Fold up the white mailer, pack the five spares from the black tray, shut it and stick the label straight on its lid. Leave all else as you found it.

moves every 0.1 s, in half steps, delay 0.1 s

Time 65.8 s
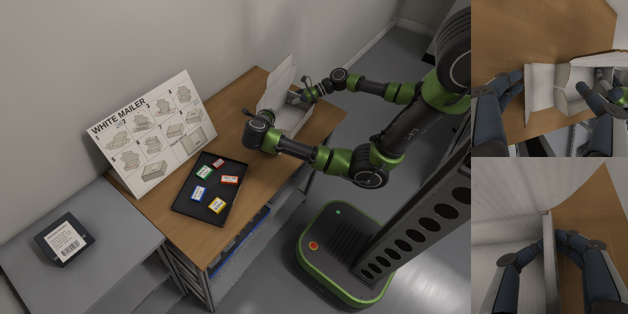C552 R564726509436565541558506581005t500493642i512514645m488515646e675666451 L523704445503582558556451567085t500551646i512450647m488450647e592665371

L491570511505504477500
L509588524504502486500
L520586533504500493500
L528562538
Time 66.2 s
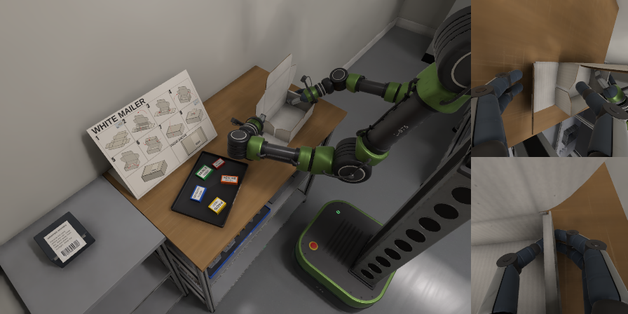C552 R564726509436565541558506581005t500493642i512514645m488515646e675666451 L520713446518578560548440564085t500551646i512450647m488450647e581663374

L532532543504498498500
L527502536504496500500
L520480524507494504500
L516464517508492510500
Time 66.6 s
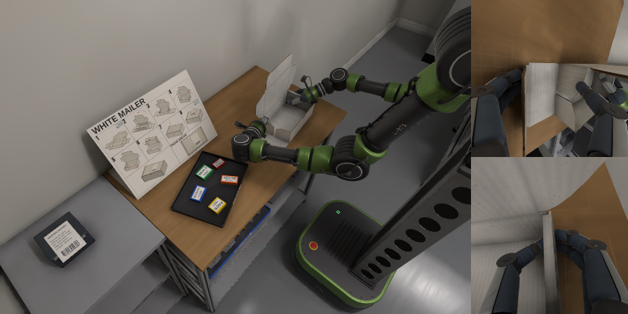C552 R564726509436565541558506581005t500493642i512514645m488515646e675666451 L525720452519576561547438563085t500551646i512450647m488449647e582663376

L517452518509488512500m500502500
L524442526512484515500
L530436535514482516500m500505501
L538440542517482518500m500507501
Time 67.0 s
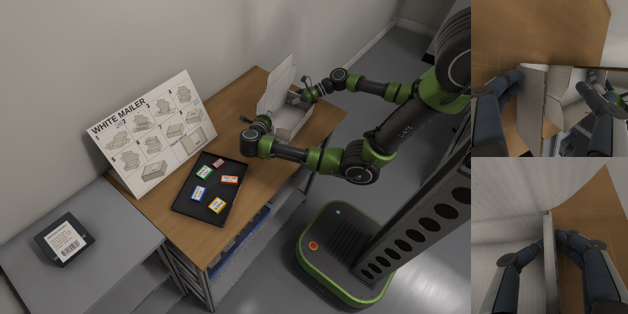C552 R564726509436565541558506581004t500493642i512514645m488515646e675666451 L527713455511575565547438563087t500551646i512449647m488445646e590664373

L540446546516482517500m500511501
L533464539513486513500m500515502
L521484527509494505500m500518502
L499510502504500498500m500518502
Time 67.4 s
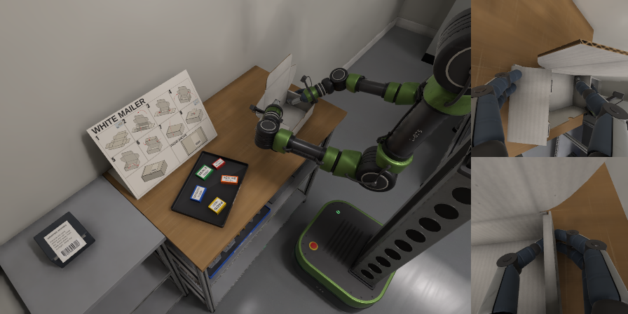C552 R563726509436565541558506581005t500493642i512514645m488515646e675666451 L532703460496571571547439564089t500551646i512449647m488441645e600666368

L477530476500504493500m500515502
L462542458499506490500
L459546452499506490500m500503501
L470534465500506493500m500499501
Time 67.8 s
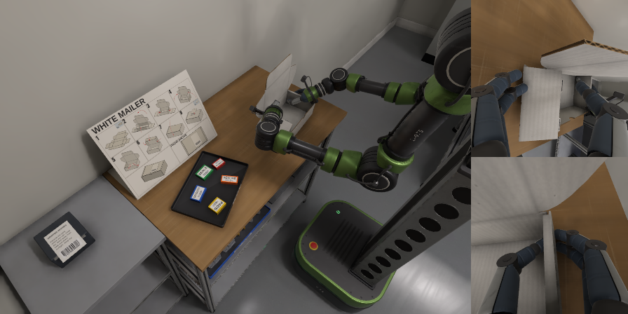C552 R564726509436565541558506581005t500493642i512514645m488515646e675666451 L530705458497571570547439563080t500551646i512449647m488458646e599666369

L481520481m500498501
Lm500496500
Lm500494500
Lm500494499
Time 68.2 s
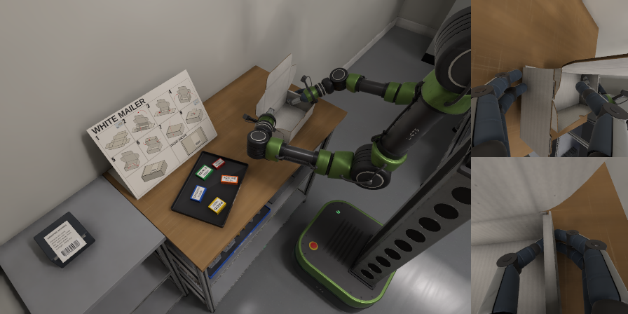C552 R564726509436565541558506581004t500493642i512514645m488515646e675666451 L526709453501571571547437562082t500551646i512449647m488456648e595665370

Lm500495499
hold
hold
L498502503
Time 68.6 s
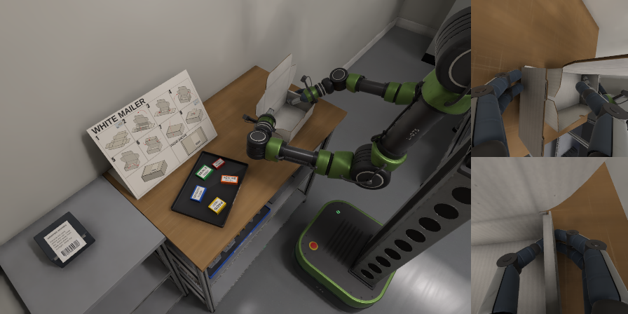C552 R564726509436565541558506581005t500493642i512514645m488515646e675666451 L526709453501571570547437562085t500551646i512449647m488450647e595665370

L498504503
hold
hold
hold
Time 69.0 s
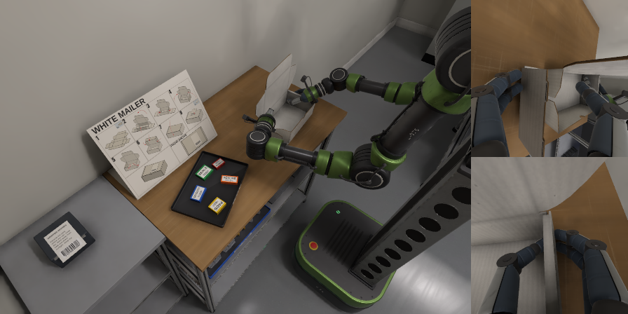C552 R564726509436565541558506581005t500493642i512514645m488515646e675666451 L526710453501571570547437562085t500551646i512449647m488450647e595665370

L493540496495504492500
L493572493495508485500
L501570503500504488500
L514542516509496496500t500505500i500496500m500495500
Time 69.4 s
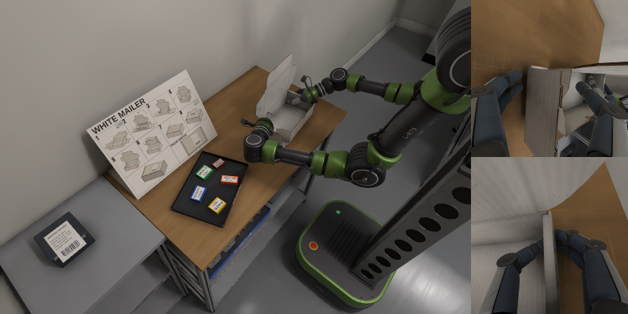C552 R564726509436565541558506581005t500493642i512514645m488515646e675666451 L526716453506572569546436562085t500551646i512449647m488450647e592665372

L525508527516486508500
L531488533521478515500m500496500
L531472533524476515500
L529462529528476512500
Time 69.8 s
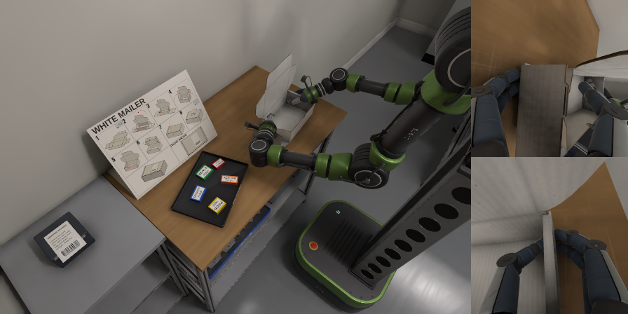C552 R564726509436565541558506581005t500493642i512514645m488515646e675666451 L529718457498566576544433560093t500556646i512446647m488446647e594665371

L524458526529476506500
L523462524530476504500
L521468522531476503500
L521476522528476503500t500497500i500499500
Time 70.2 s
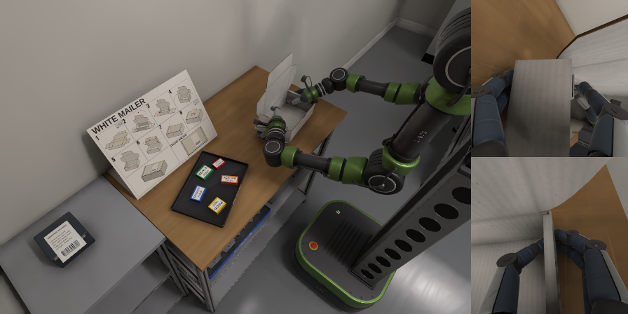C552 R564726509436565541558506581005t500493642i512514645m488515646e675666451 L533711461485553584539425554095t500556646i512444647m488444646e604666367

L516484519528480501500t500496500i500503500m500505501
L514492516523486497500t500491500i500507500m500511501
L506500509516492496500t500486500i500512500m500516501
L501506505512496496500i500510501
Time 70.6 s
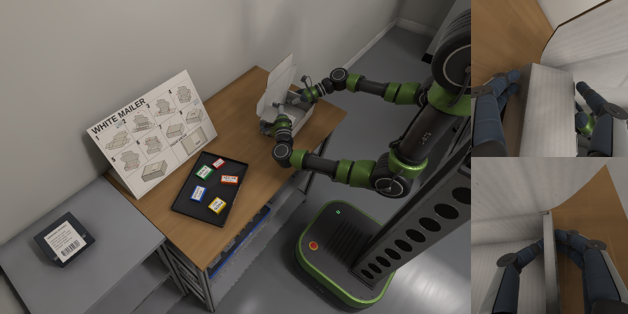C552 R564726509436565541558506581005t500493642i512514645m488515646e675666451 L535708464476541588534419547087t500550646i512448647m488444646e609666364

L499510502507498497500t500494500i500508500m500513500
L498510499t500497500i500505500m500510500
L497510498t500497499i500505499m500510500
L497510498m500508500
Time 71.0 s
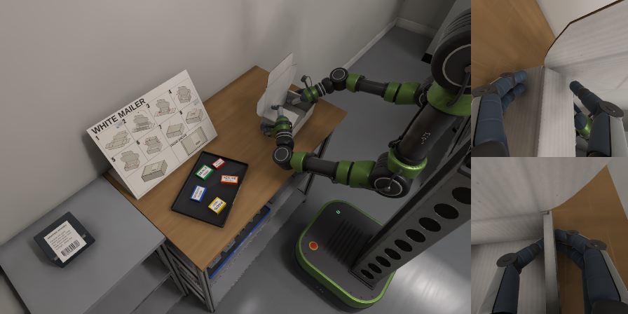C552 R564726509436565540558506581004t500493642i512514645m488515646e675666451 L535709464475538589532417545068t500541646i512458647m488454647e608666364

L496510500496500502500
L497512501490500508500
L499512506482500515500
L500512512474500519500
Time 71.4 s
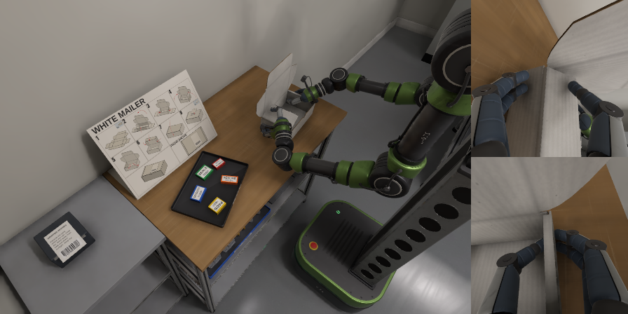C552 R564726509436565541558506581004t500493642i512514645m488515646e675666451 L534711463473540588534419547062t500538645i512460646m488458646e608666364

L501512514467500524500t500496500i500505500m500508500
L501514514463500526500
L502514513462500528500t500495500m500507500
L501514514462500528500t500495500i500504500m500507500
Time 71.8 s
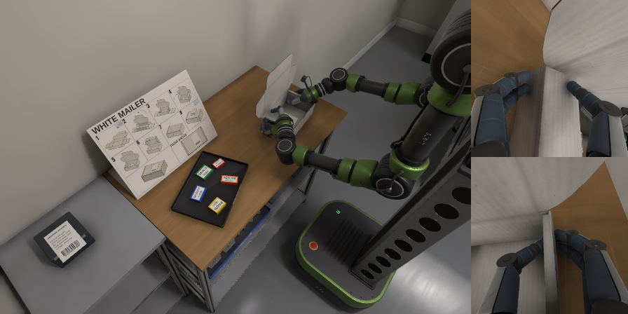C552 R563726509436565541558506581005t500493642i512514645m488515646e675666451 L535713465468552579544434561056t500536645i512464646m488462647e609666363

L499514513461500530500t500495500i500504500m500506500
L499514513461500530500t500495500i500504500m500506500
L498516511461500530500t500495500i500504500m500506500
L498518511461500530500t500496499i500504499m500506499
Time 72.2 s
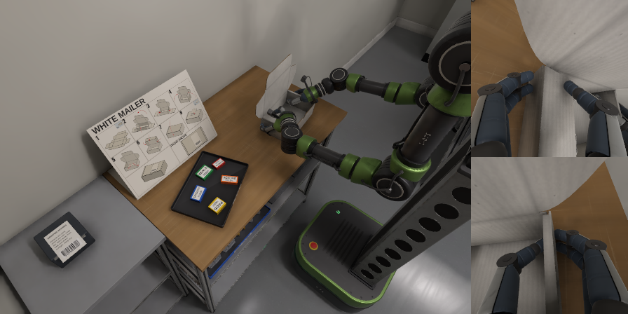C552 R563726509436565541558506581005t500493642i512514645m488515646e675666451 L535716467458562567553457573046t500531645i512468646m488468647e610665361

L496518510462500528500t500496499i500505499m500506499
L494516510464500527500t500496499
L493514507468500525500t500496500i500504500m500504500
L493514503473500521500t500495500i500504500m500504500
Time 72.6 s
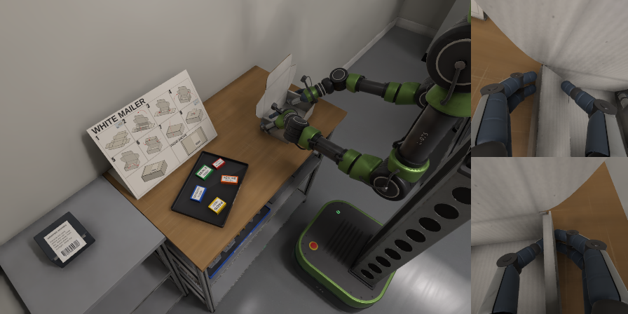C552 R563726509436565541558506581005t500493642i512514645m488515646e675666451 L534719468448567553558482579037t500526644i512473645m488472646e609666362

L496514500482500515500t500495500i500504500m500506500
L495514497492500509500t500494499i500506499m500507499
L494514494t500493499i500506499m500507499
L494516494t500492498i500507499m500507499
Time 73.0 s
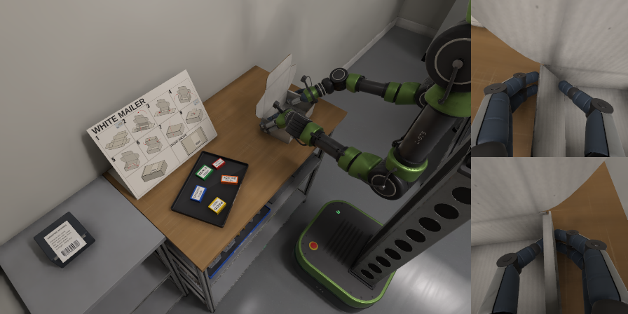C552 R564726509436565541558506581005t500493642i512514645m488515646e675666451 L533720467443567547559495580028t500522644i512477645m488477646e608666362

L494516494t500492498i500506499m500506499
L494514494t500491497i500506499m500506499
L494514494t500490497i500506499m500506499
L494514494t500489497m500506499
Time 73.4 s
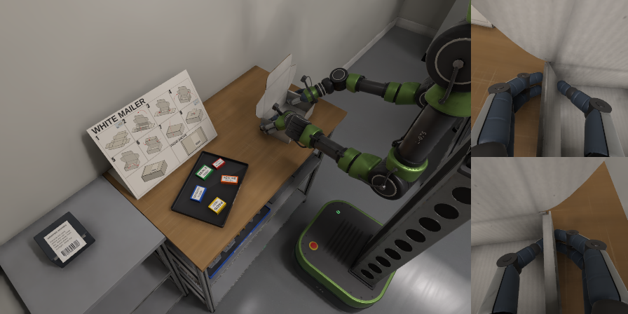C552 R564726509436565541558506581005t500493642i512514645m488515646e675666451 L533722467442567547559495580020t500520643i512483645m488482645e608666362

L494514494t500488497i500505499m500506499
Lt500487496i500506499m500506499
Lt500487495i500506498m500507498
Lt500486495i500507498m500507498
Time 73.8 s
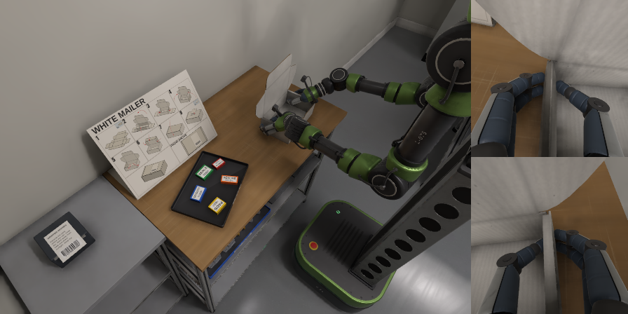C552 R564726509436565541558506581005t500493642i512514645m488515646e675666451 L532723466442567547559495580014t500517643i512486644m488485645e608666362

Lm500507498
hold
hold
hold
